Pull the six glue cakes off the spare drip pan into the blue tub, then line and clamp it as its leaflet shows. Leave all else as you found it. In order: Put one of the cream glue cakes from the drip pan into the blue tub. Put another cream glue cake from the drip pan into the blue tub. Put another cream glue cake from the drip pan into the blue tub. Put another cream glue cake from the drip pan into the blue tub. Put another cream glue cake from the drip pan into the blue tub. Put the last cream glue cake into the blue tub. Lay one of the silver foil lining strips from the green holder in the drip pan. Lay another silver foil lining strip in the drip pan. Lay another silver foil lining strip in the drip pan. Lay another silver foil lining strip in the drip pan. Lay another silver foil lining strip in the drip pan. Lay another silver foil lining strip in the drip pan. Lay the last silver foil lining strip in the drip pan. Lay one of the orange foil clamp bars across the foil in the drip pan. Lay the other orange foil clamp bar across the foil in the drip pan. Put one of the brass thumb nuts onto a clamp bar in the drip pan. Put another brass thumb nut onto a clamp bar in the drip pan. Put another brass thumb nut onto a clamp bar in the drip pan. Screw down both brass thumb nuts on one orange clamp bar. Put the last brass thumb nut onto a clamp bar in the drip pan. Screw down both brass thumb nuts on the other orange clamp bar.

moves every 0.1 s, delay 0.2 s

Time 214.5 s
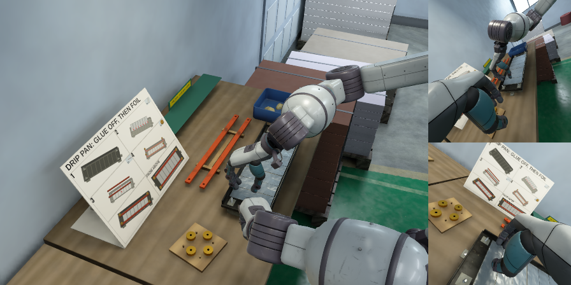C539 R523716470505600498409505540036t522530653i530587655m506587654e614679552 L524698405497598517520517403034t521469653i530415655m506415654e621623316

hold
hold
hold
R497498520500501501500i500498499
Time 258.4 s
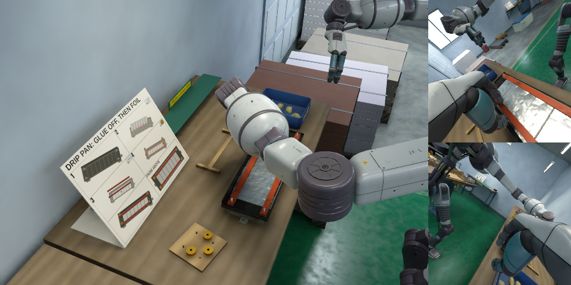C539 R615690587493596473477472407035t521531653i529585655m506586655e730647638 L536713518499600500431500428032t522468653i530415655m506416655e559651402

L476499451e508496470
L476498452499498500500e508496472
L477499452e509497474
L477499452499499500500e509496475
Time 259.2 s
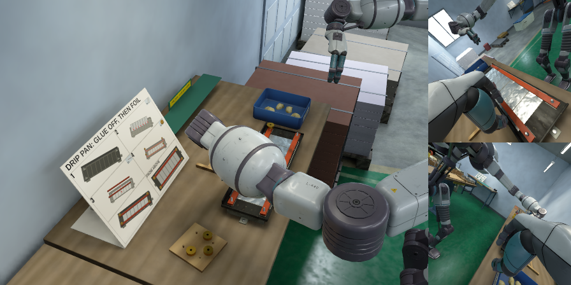C539 R615690587493596473477472407035t521531653i529585655m506586655e730647638 L516712475500600501434501425032t522468653i530415655m506416655e566648376

L476499452499499500500e507496485
L476498453500498500500e507497487
L477502454500498500500e505499491
L476508456e502500497
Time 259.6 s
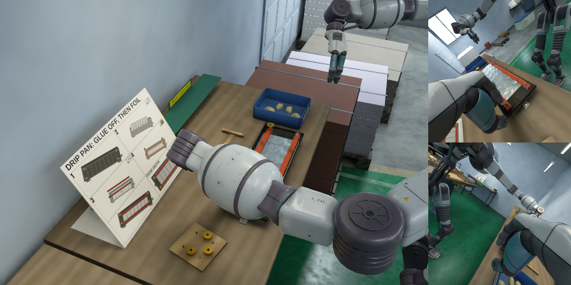C539 R615690587493596473477472407035t521531653i529585655m506586655e730647638 L505712454500600501436500423032t522468653i530415655m506416655e570647368

L475521465e497505507
L475531475
L484524488
hold
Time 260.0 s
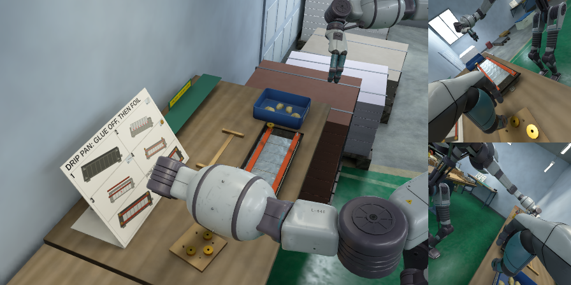C539 R615690587493596473477472407035t521531653i529585655m506586655e730647638 L495717437500600501437501422032t522468653i530415655m506416655e571647367

L500499501
hold
hold
hold
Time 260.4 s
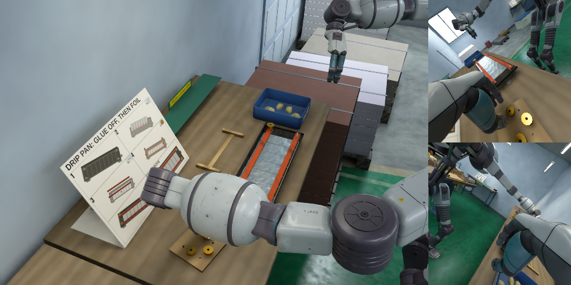C539 R615690587493596473477472407035t521531653i529585655m506586655e730647638 L492721435500600501437501422032t522468653i530415655m506416655e569650370

hold
hold
L505508496
L508515493
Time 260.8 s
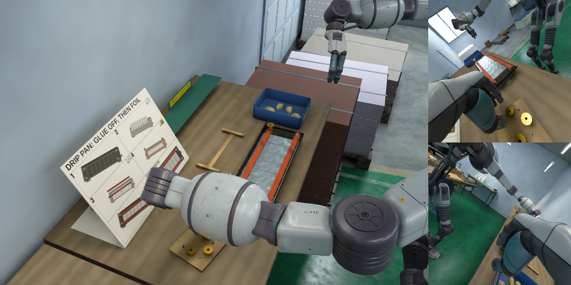C539 R614690587493596473477472407035t521531653i529585655m506586655e730647638 L492722435500600500437500422032t522468653i530415655m506416655e569650370

L507517494
L502514498
L500513499
L500512500
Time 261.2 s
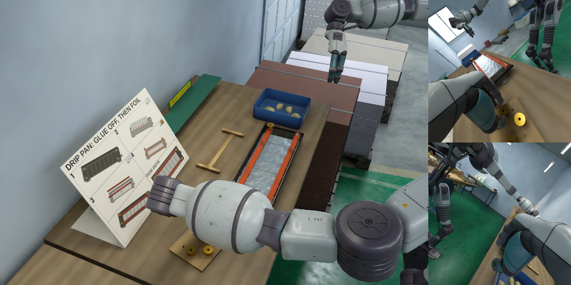C539 R615690587493596473477472407035t521531653i529585655m506586655e730647638 L495727433500600500437500422032t522468653i530415655m506416655e571652368

hold
hold
L500500500
Lt500497500i500504500m500504500
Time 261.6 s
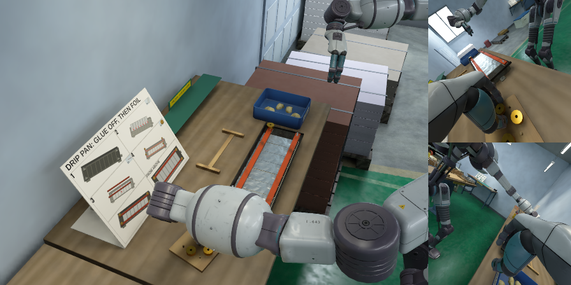C539 R615690587493596473477472407035t521531653i529585655m506586655e730647638 L494731433500600500437500422032t522468653i530415655m506416655e571654368

Lt500495500i500505500m500506500
Li500505500m500506500
Lt500496500i500506500m500506500
Lt500496500i500506500m500506500
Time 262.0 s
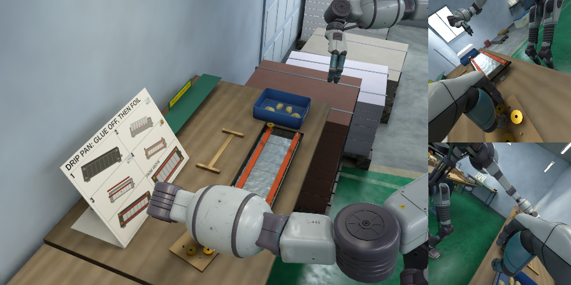C539 R615690587493596473477472407035t521531653i529585655m506586655e730647638 L494731433500600500437500422025t522465653i530419655m506420655e571654368

Lt500501500i500500499m500506500
Li500499499m500506499
Lt500495499i499505499m500501499
Lt501488497i499509498m500502498
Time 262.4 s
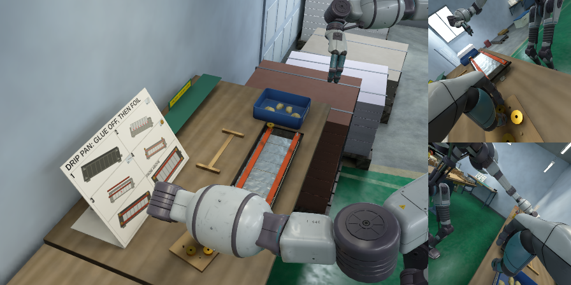C539 R615690587493596473477472407035t521531653i529585655m506586655e730647638 L494731433500600500437500422020t521465654i530421655m506427655e571654368

Lt501487497i500509498
Lt501486497i500509498m501503499
Lt501486497i500510498
Lt501486496i499510497
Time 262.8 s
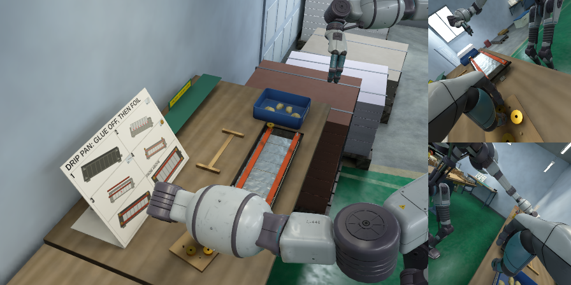C539 R615690587493596473477472407035t521531653i529585655m506586655e730647638 L494731433500600500437500422018t522463653i530423655m505427654e571654368

Lt501486496i499511497m500504498
hold
L501493501t501485496
L502481503i500512496e500489495
